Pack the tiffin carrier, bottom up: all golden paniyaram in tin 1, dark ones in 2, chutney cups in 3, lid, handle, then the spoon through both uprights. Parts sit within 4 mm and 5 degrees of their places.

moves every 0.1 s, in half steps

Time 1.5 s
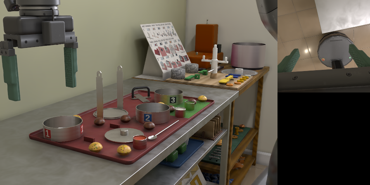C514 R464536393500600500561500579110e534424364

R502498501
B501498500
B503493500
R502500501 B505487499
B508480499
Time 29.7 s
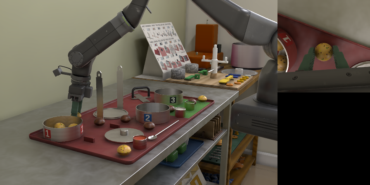C514 R448595538483598502508499600039e523475515

R497440479500478500500
R492438460500470500500
R483444441500468500500
R476458420500466500500
R473468407500464500500
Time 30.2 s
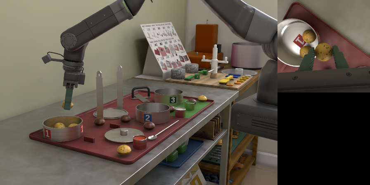C514 R443581523483598497479499598039e526468508

R472484400500462500500
R475500403500464500500
R480516425498468501500
R487526448497474500500
R492540472498484501500
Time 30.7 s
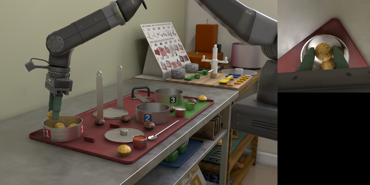C514 R437584502485598492452500587039e523473498

R498552489500492500500
R500554497500496500500
R499548498500500500500
R498532501500510500500
R498514507498520501500
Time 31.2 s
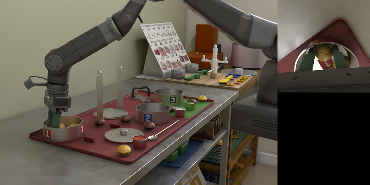C514 R436597502485599492454500589039e519482497

R499504511500530503500
R499502514501536502500
R498500513500536500500
R498498513500536500500
R499496511500534500500
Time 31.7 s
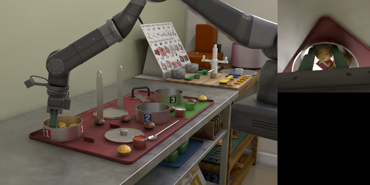C514 R435598505483598497485500599039e519483497

R499498508500530500500
R501498507500522500500
R501498504500512500504
R501496504500506500500
hold
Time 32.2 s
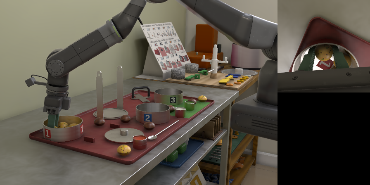C514 R435598507483599500499500600039e518484497

hold
hold
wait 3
R502486499
R502472499
R503454500
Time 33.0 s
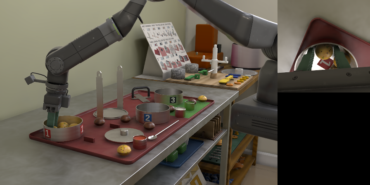C514 R435595506483599500499500600043e519482497

R506442500500498500514
R513444494500496500500
R527456485500494500500
R546464471500490500500
R567468458500486500500
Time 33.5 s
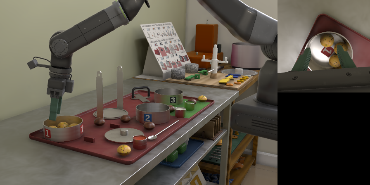C514 R440582503483598499494500600057e525470496

R582476451500486500500
R589484447500486500500
R592490445500486500500
R592494445500486500500
R592500445500486500500
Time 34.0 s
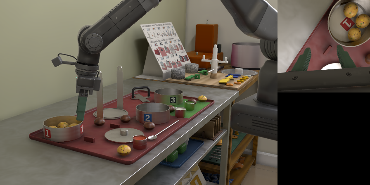C514 R463579489482598497481500598057e538454488

R591504446500486500500
R591510446499486498500
R589514447499486498500
R582514451500488500500
R571512457500490500500
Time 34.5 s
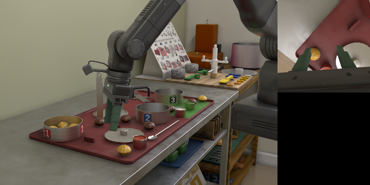C514 R487582474483598495469499595057e548447480

R552508469500492500500
R533504483
R515502493499498498500
hold
hold
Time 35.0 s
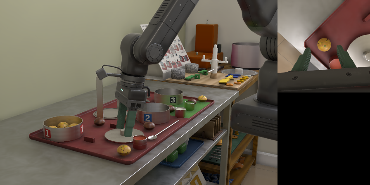C514 R494583469483598494465500594057e551446476

R501498502
hold
R503506500
R501516502
R501534502
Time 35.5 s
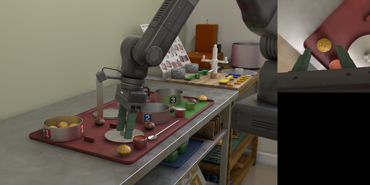C514 R494586470484598494465500594057e550447476

R500546500
R500552500
R501550502
R503538503
R501522502
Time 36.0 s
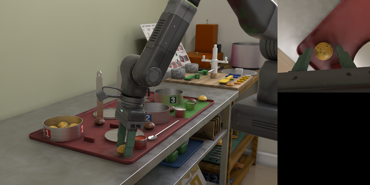C514 R494598470484598494465500594057e542455472

R503508500
R503502500
hold
R501498502500500500482
hold
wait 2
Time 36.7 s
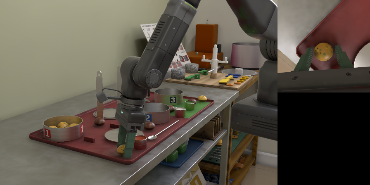C514 R494599470484598494465500594040e542456472

hold
R500498500500500500497
hold
R503500500
hold
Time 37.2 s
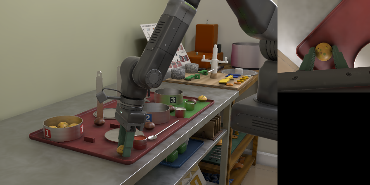C514 R494599469484598494465500594037e542456472

hold
hold
R501488502
R501474502500498500500
R498466501500488500500
R493462504500476500500
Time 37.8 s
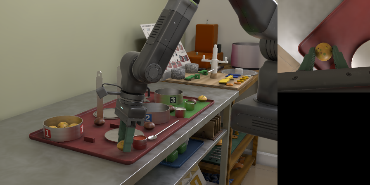C514 R494595470484598493461500592037e544453474

R482462510500470500500
R475464516500466500500
R466470521500464500500
R460474524500464500500
R457480526500464500500
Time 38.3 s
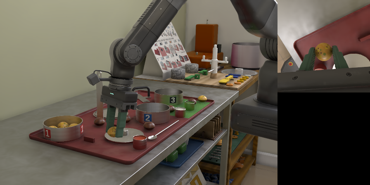C514 R486586474487599489435500576037e544450481

R457484526500464500500
R455488528498464501500
R455490528498464501500
R454492529500464500500
R452494528501464502500
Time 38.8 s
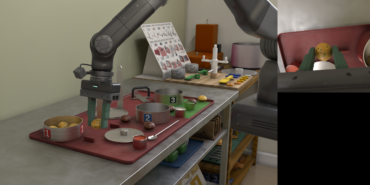C514 R474583481492598484413500549037e539454488

R454496529501464502500
R455496528500464500500
R455498528500464500500
R454498529500464500500
R454498529500464500500
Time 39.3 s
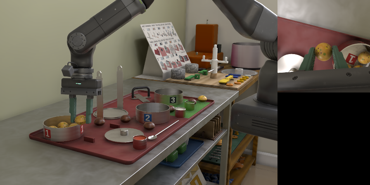C514 R460583489497598483401500517037e531462493

R454498529501464502500
R454498529500464503500
R455498528498464501500
R460498527500468500500
R464498523500472500500
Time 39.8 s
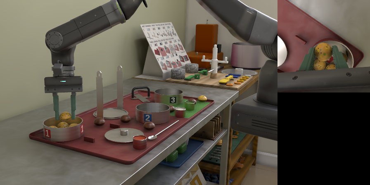C514 R448583497503598483401500484037e523473498

R475498516500480500500
R486498512501488502500
R495498504
hold
hold
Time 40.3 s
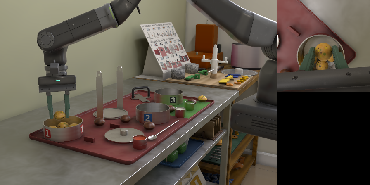C514 R443583499505599484404500473037e521478499

hold
R503508500500498500500
R503520500
R504538499498498501500
R504548499498498501500
R503548500500500500500
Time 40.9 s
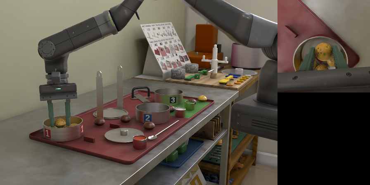C514 R444591499505598483404500472037e519482499

R500540500500504500500
R498526501500512500500
R497512503500520500500
R494502505500528500500
R492500507500532500500
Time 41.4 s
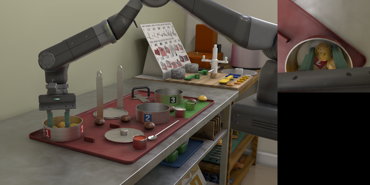C514 R442597500503598483401500486037e517486499

R492500507500530500500
R494498505501526502500
R497496503501518502500
R500496503500510500506
R501498502
